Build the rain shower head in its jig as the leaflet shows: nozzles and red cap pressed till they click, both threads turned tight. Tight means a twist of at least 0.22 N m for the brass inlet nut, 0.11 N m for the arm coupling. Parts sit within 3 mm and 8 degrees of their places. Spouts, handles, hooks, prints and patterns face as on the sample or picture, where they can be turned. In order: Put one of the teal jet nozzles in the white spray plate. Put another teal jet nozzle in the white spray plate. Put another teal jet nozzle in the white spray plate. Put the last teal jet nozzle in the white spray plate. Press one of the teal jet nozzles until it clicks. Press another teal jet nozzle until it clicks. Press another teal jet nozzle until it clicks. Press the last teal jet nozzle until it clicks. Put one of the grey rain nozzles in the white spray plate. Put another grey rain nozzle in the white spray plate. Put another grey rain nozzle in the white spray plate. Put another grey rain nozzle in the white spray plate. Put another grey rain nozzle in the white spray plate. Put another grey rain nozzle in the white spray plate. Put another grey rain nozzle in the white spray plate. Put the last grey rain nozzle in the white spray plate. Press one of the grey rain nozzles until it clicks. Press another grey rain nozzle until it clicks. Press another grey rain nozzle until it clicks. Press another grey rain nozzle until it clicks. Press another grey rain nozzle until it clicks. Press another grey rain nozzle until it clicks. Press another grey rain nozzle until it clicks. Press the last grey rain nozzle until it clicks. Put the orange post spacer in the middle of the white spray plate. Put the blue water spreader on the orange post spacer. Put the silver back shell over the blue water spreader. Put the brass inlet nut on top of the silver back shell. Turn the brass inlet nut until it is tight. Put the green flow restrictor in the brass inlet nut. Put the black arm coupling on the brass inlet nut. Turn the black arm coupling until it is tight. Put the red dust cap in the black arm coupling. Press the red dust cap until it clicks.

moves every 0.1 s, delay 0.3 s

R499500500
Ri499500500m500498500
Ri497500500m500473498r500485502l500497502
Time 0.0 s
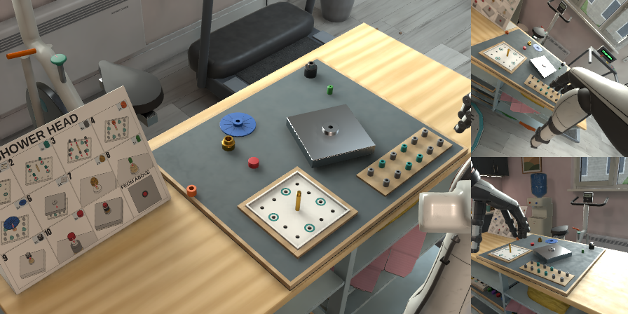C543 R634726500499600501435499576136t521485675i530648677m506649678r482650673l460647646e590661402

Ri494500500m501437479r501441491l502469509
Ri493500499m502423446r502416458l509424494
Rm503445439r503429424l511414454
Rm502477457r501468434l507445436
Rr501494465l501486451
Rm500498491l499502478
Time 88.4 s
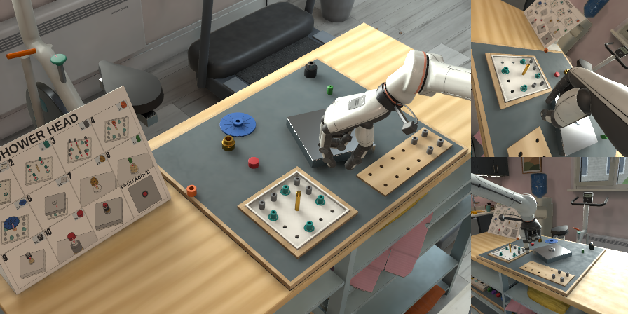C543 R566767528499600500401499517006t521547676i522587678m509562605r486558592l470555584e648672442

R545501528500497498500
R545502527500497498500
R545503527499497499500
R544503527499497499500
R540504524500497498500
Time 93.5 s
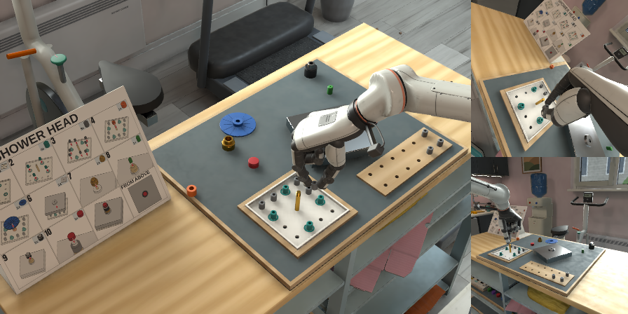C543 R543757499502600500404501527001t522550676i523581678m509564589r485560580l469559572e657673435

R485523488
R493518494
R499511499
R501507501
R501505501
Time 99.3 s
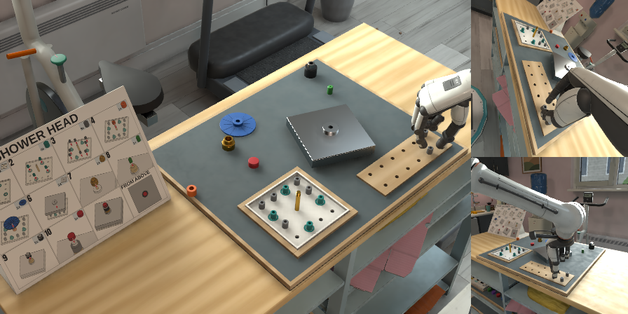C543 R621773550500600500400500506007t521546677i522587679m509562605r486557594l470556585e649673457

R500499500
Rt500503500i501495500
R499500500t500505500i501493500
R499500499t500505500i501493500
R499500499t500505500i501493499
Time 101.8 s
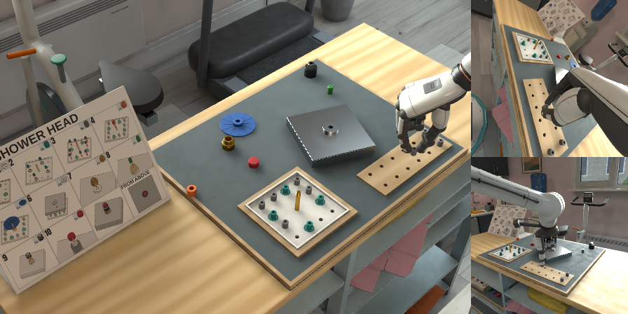C543 R605765537501600500400501506001t521550677i523580679m509564590r485560580l469560572e648672443

R458498467
R457499466
R457500466
R457500466
R456500466
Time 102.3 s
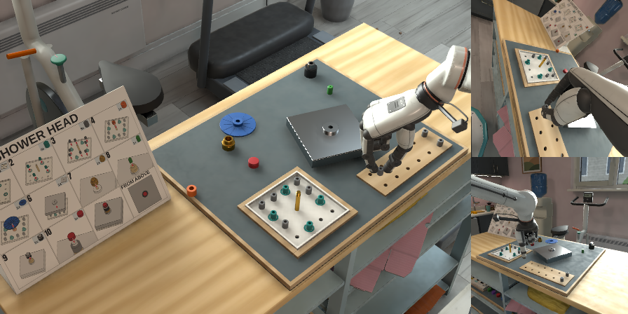C543 R582764518502600500400502506001t521550677i523580679m509564590r485560580l469560572e653673431

R456501466
R457501466500500502500
R458501467
R459502468
R462503471500500502500
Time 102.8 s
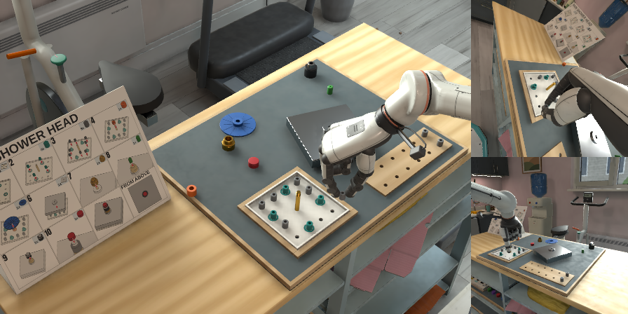C543 R558764499502600500400502506001t521550677i523580679m509564590r485560580l469560572e659674430

R469503476
R478504483
R486505489
R493506495
R498506499
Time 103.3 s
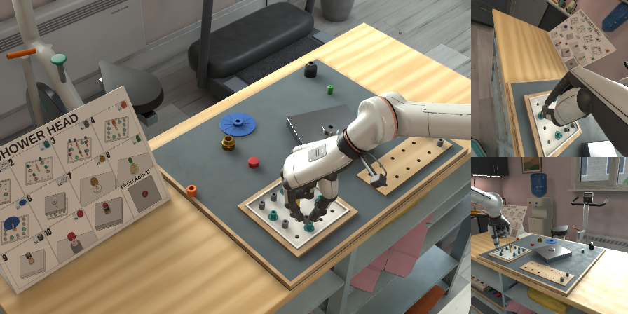C543 R539766483502600500400502506001t521550677i523580679m509564590r485560580l469560572e658673437

R501506500
R501505500
hold
hold
R501500501
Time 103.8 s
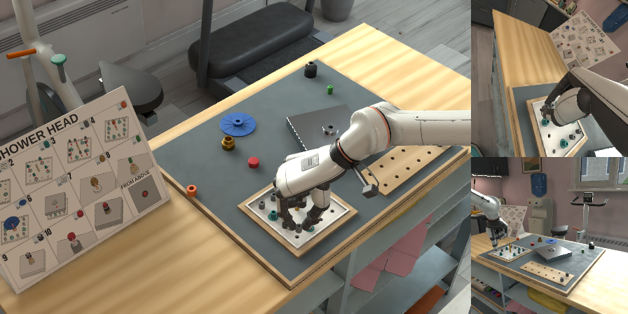C543 R536769481501600500400501506001t521550677i523580679m509564590r485560580l469560572e656673438

hold
R500501501
R500505502
R499510503
R500510502
R500508501
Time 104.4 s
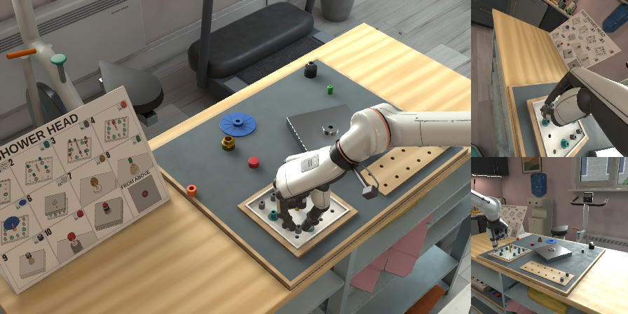C543 R536770481500600500400500506001t521550677i523580679m509564590r485560580l469560572e655673439

R501506500
R501505500
hold
R501502500
hold
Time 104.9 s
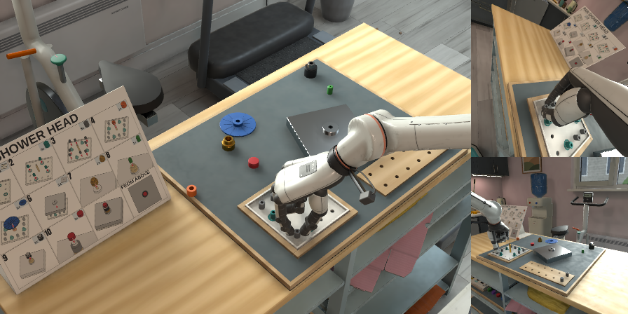C543 R536775482501600500400501506001t521550677i523580678m509564590r485560580l469560572e653672440

hold
Rt501506498i501495498
R501501500t501500500i500499500
Rt500499500i500501500
Rt500498500i500502500
Rt500498500i500502500
Rt500497500i499503500
Rt500497500i499504500
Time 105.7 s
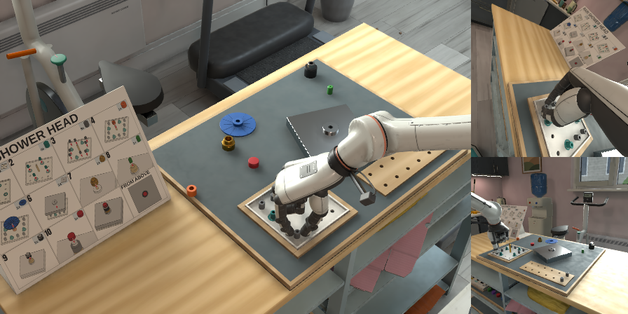C543 R536775482500600500400500506003t521549677i523581679m509564590r485560580l469560572e653673440

R500497500t500499500i499504500m500500502r500499501l500499501
R500490500m500498504r500499502l501497503
R502483501t500501500m500497506r500498509l500498503
R507484506m500499504l501498508
R513488512m500497506r500499505l501500505
